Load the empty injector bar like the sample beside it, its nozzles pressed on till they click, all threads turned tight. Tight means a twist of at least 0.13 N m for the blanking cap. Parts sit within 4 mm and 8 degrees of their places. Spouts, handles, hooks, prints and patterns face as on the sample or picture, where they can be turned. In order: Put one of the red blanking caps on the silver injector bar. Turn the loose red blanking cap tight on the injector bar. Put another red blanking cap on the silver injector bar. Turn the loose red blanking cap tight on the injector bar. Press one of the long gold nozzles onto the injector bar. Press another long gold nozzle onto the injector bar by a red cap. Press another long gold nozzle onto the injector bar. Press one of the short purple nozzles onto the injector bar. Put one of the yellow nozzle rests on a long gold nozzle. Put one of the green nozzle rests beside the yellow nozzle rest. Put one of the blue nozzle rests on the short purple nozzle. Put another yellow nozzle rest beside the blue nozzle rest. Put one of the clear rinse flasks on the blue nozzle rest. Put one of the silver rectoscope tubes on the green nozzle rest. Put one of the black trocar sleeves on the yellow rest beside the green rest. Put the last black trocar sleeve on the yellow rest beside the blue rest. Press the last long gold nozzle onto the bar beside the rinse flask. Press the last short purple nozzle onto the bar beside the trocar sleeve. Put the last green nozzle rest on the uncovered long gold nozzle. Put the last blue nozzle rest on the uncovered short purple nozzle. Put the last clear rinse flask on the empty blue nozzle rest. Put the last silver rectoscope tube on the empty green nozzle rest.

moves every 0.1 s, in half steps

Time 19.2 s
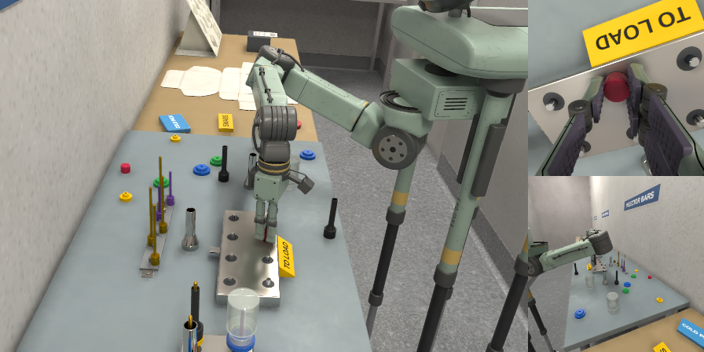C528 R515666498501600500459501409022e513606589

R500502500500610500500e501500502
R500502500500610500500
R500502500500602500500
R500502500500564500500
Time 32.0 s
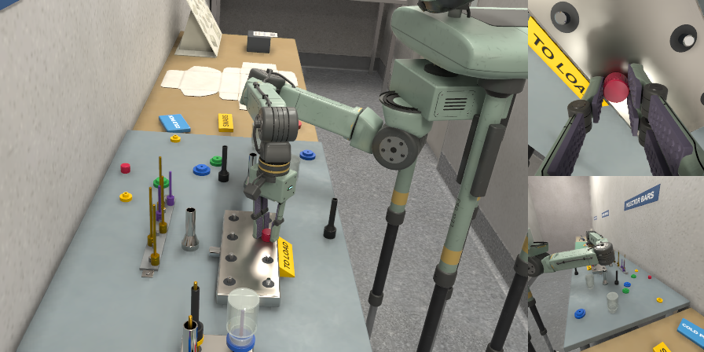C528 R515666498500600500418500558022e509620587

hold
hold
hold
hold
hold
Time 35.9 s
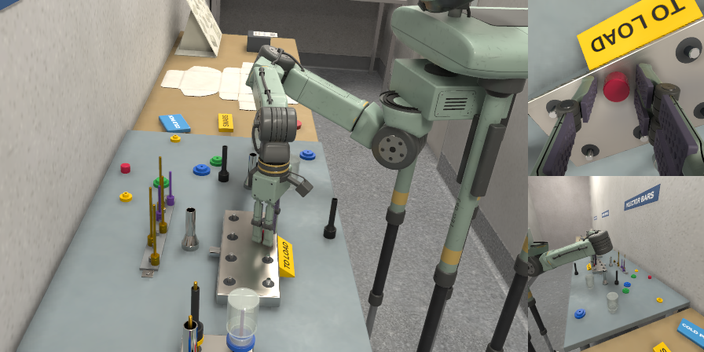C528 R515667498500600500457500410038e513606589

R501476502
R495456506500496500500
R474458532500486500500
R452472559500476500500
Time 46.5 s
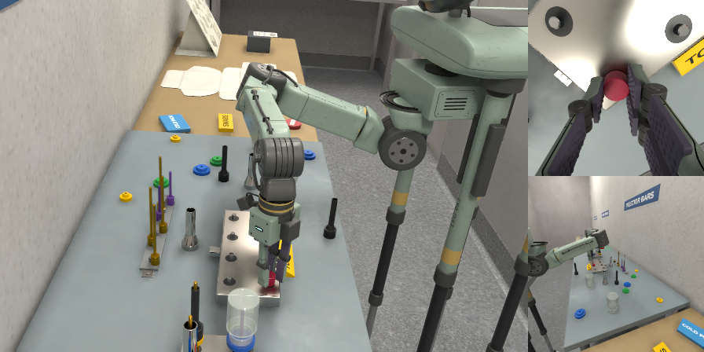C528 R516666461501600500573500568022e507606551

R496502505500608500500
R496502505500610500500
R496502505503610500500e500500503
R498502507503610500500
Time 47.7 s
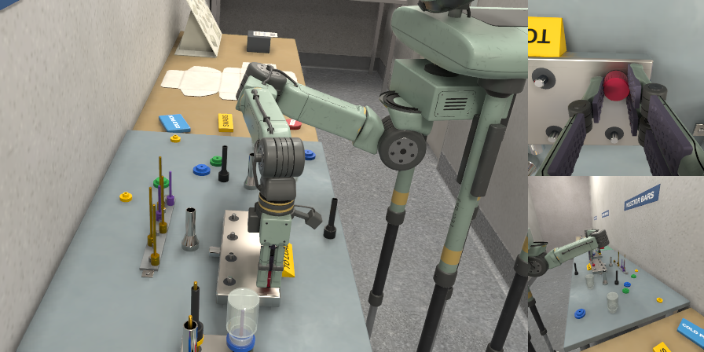C528 R515666461499600499494499400022e507606552

R501502504502610499500
R501502504502612499500e500500500
R501502504500610500500e498504501
R501502502500608500500
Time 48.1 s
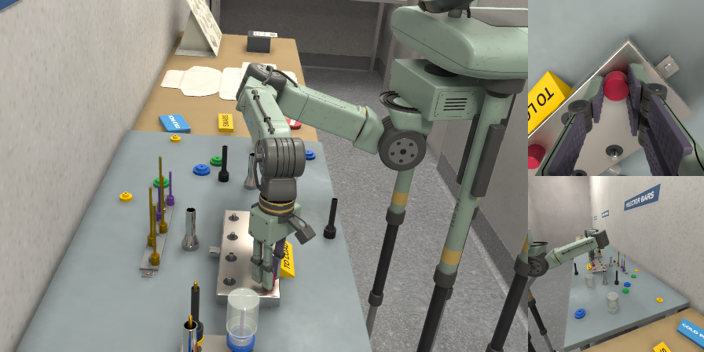C528 R515666461499600500424499435022e507606551

R501502502502604499500
R501502502500564500500
R500502503500524500500
hold
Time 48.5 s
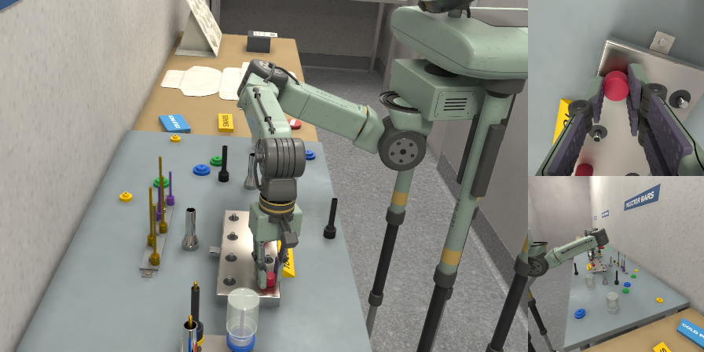C528 R515666461499600500405499469022e507604551

hold
R498502501500500500511
hold
R500500500
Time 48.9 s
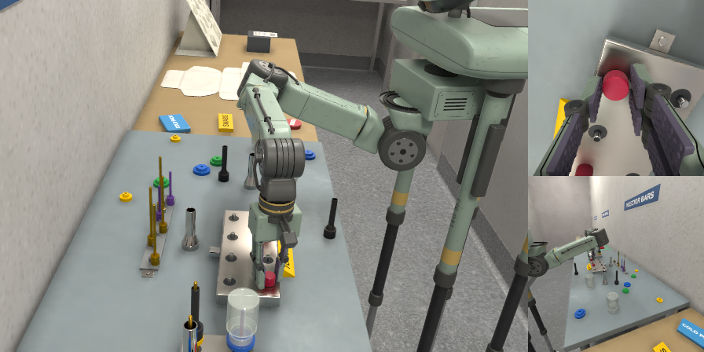C528 R515666462499600500405499469031e507604552

hold
hold
R500500500
R500500500500476500500e500500503
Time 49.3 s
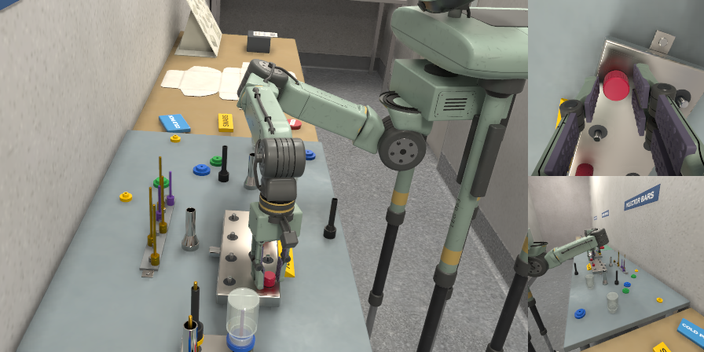C528 R515666461499600500406499467033e507604551

R498500501500434500500
R498500501502404499500e490528500
R500502500502394499500e490530500
R502500499500392500500
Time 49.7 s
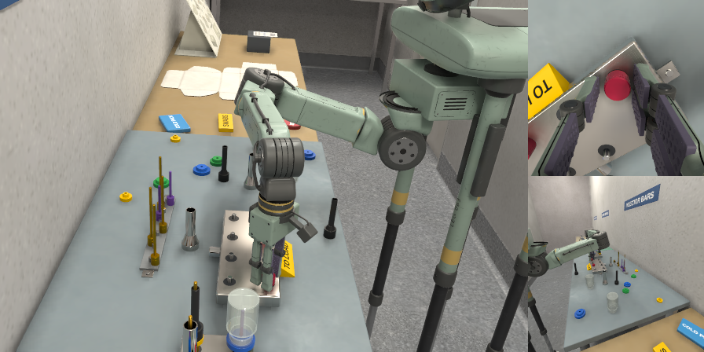C528 R515666462500600500449500414033e506609551

R500500500500392500500e493524500
R500500500500394500500
R498500501500392500500e494522499
R500500500500392500500
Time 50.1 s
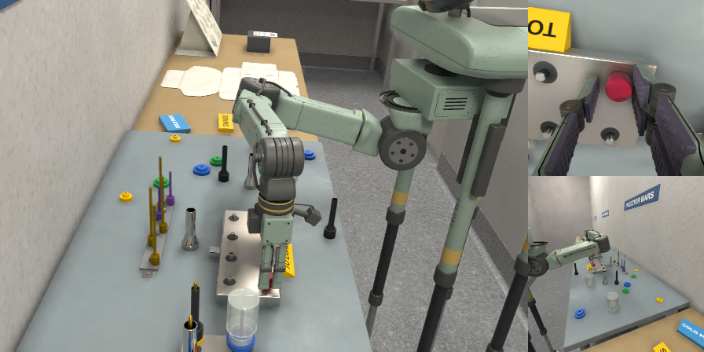C528 R515666462500600499525500403033e504614551

R500500500500392500500e496520498
R499502498500394500500
R499500498500394500500
R500500500500390500500e496520495
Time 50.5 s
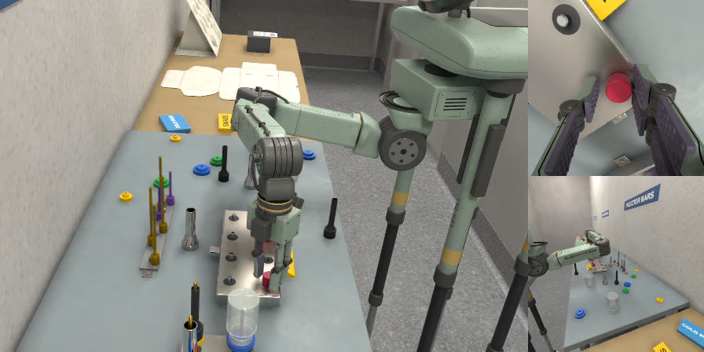C528 R515666461501600499586499449033e503619550

R500500500500390500500
R500500500500392500500e498514494
R502500499500394500500e499508496
R500500500498394501500e503484500
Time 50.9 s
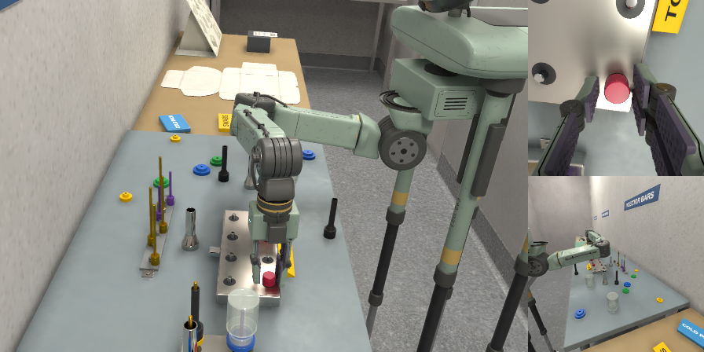C528 R515666461501600500597499526033e503622549

R500500500498392501500e502484503
R500500500500394500500
R502500499500394500500e498514494
R502500499500392500500e502490499
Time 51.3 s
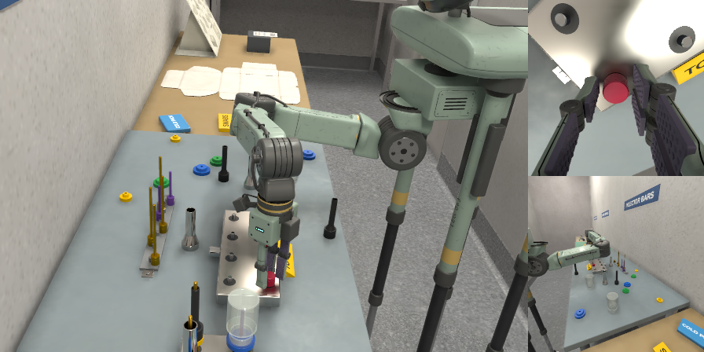C528 R515666461501600500549500587033e503622549

R500500500500394500500e502484503
R500500500500394500500e500500500
R500500500500394500500
R500500500500394500500e499510498
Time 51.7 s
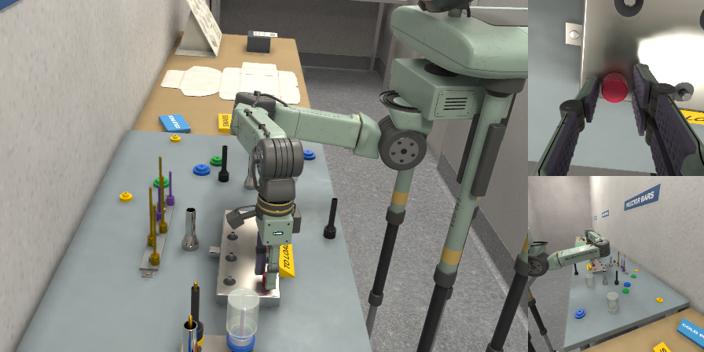C528 R515666461501600501474500596033e503622549

R500500500500392500500e502486506
R500500500500392500500e502484506
R501500502500392500500
R501502502500392500500e497516500
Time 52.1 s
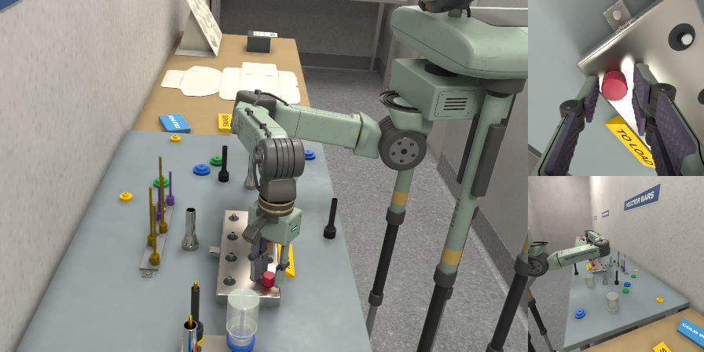C528 R515666461500600501413500549033e503621549

R500500500500394500500
R500500500500416500500e499510498
R500500500500460500500
R500500500500490500500
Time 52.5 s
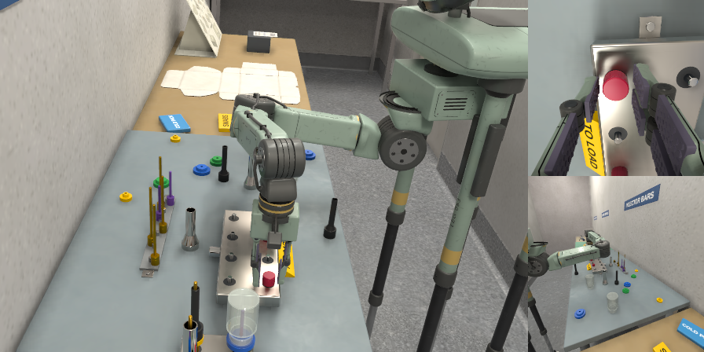C528 R515666461500600501400500503033e503623549

hold
R500500500500500500467
hold
hold
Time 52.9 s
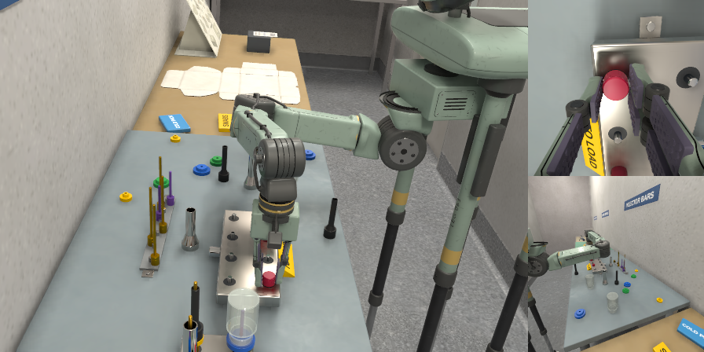C528 R516666461500600501400500502023e503623549

hold
hold
hold
hold
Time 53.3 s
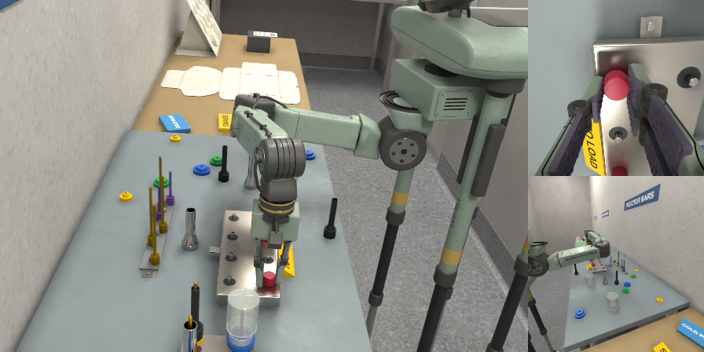C528 R516666462500600501400500502022e503623549

hold
hold
hold
R497500500500544500500
R499500498500588500500e502484503
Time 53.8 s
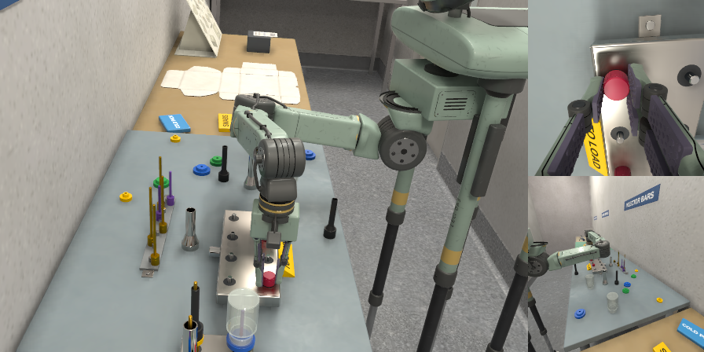C528 R516666461500600501401500514022e503623549

R497500500500608500500
R497500500500608500500e502482503
R497500500501608502500
R496500501501610502500e504478505
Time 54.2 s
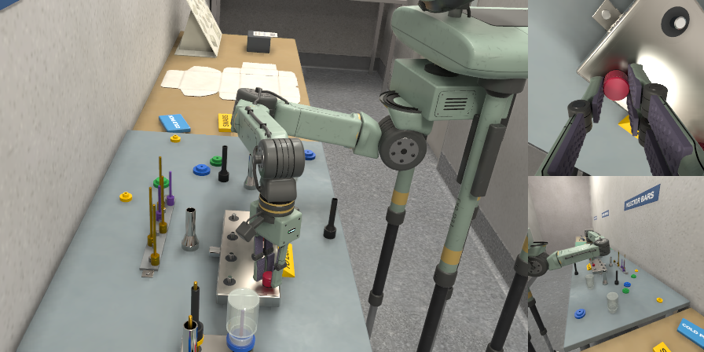C528 R516666461501600500439500579022e503619549

R496500501501610502500
R494500502501610502500e505474504
R494500502501610502500
R494500502501608502500e506472505
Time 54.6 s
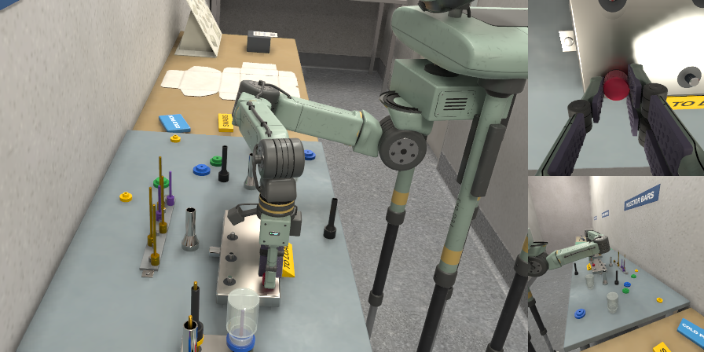C528 R516666461501600500513500599022e504615550

R495500504501610502500
R494500505501610502500e506474505
R495500506503608500500e508470504
R495500506503610500500e509468506
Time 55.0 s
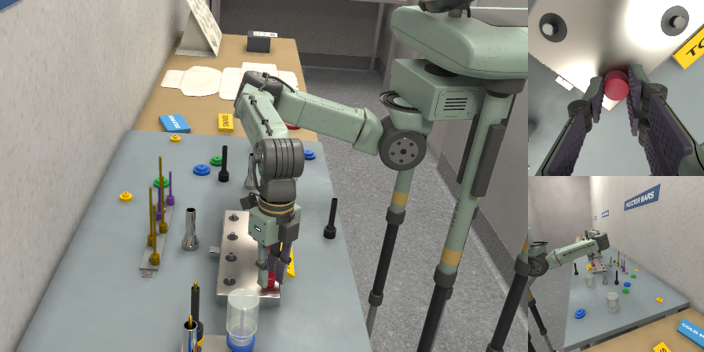C528 R516666461501600499580500560022e506610551

R495500506503608500500e509470506
R496500508502610499500e504488505
R496500508502610499500e500502503
R498500507502608499500e501496502
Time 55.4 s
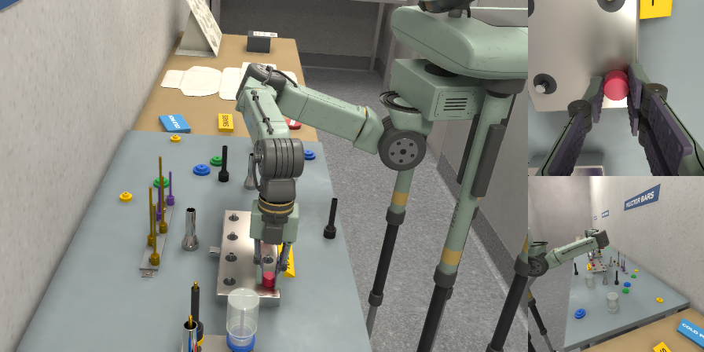C528 R515666461500600498599500486022e506607552

R499500508503610498500e498504501
R499500508503608498500
R500500507502606499500
R500500507500608497500e498506504
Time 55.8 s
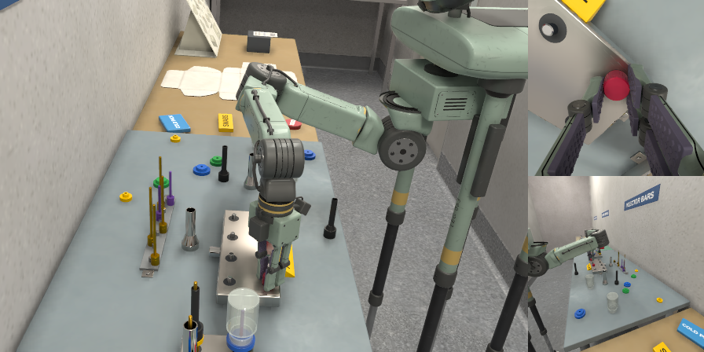C528 R515666461499600499560500420022e507605551

R502500506500610497500
R502500506500610497500
R502500506500610500500e498506504
R502500503500608500500
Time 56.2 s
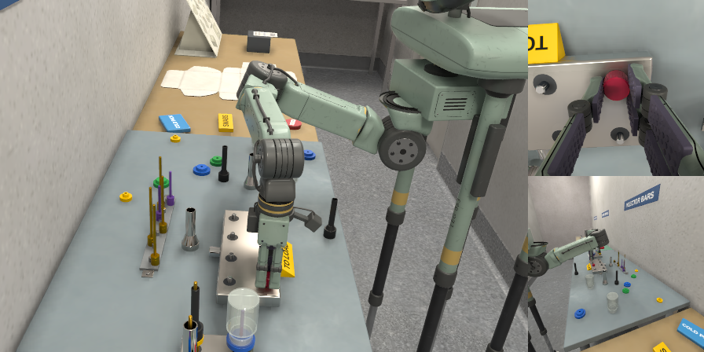C528 R515666461499600500485500401022e507606551

R502500503499610498500
R502500503499608498500
R501500502500608500500e511468502
R501500502500602500500
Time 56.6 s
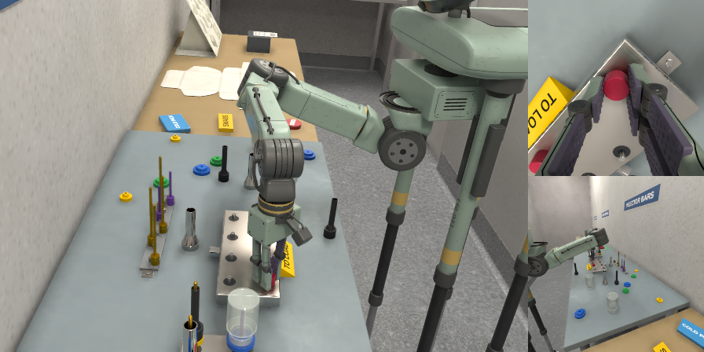C528 R515666461500600500419500441022e508603552

R501500502500566500500
hold
R500500500
R500500500500500500500
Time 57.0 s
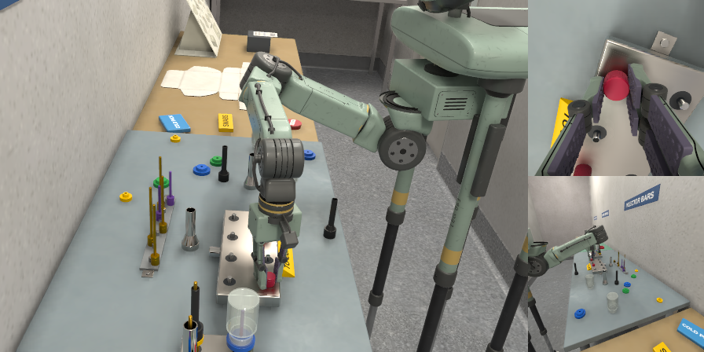C528 R515666462500600500406500467022e509600552

R500500500500500500511
hold
hold
hold
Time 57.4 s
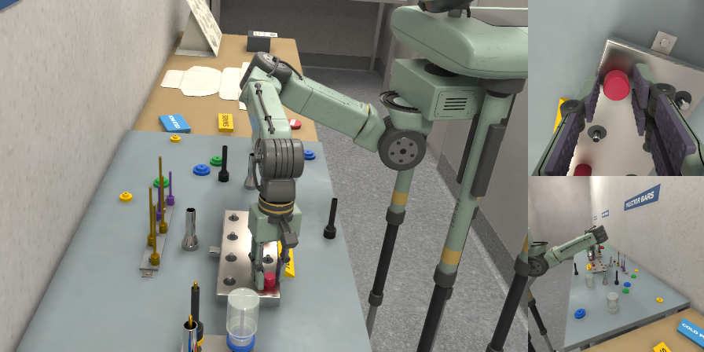C528 R515666462500600500406500467033e509600552

R500500500500492500500
R500500500500454500500
R500500500500414500500e491522502
R500500500500394500500
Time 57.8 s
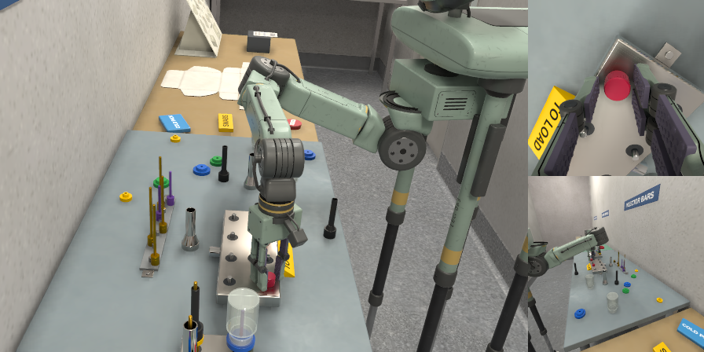C528 R515666462500600500421500438033e508603552

R498500501500390500500e490528500
R500500500500388500500
R500500500500388500500e492528499
R500500500500388500500
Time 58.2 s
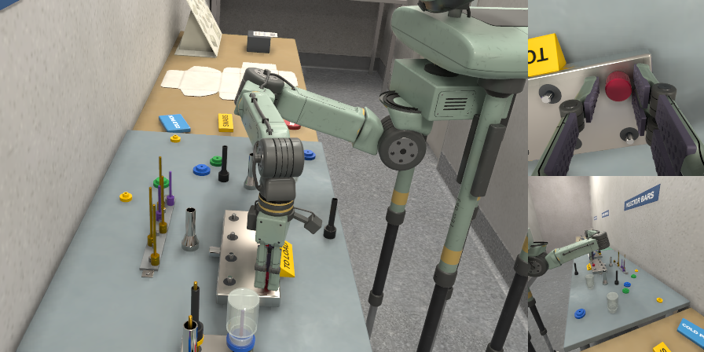C528 R515666462500600500492500400033e506610552

R498500501500390500500e493524498
R499500498500386500500
R499502498501388502500e495522496
R500502500500388500500
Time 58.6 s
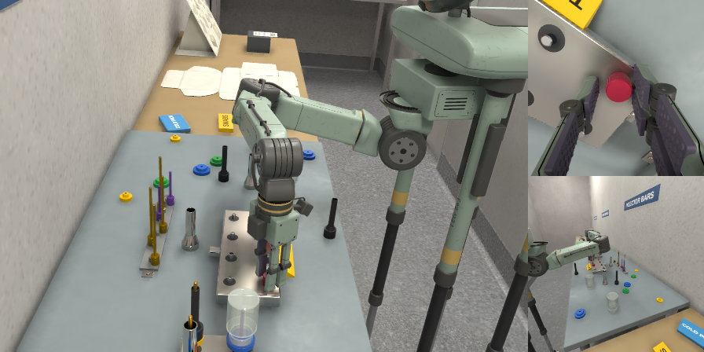C528 R515666461500600500567500426033e504615551

R500500500500388500500e496520498
R500500500500388500500
R502500499500386500500e496520495
R502500499500386500500
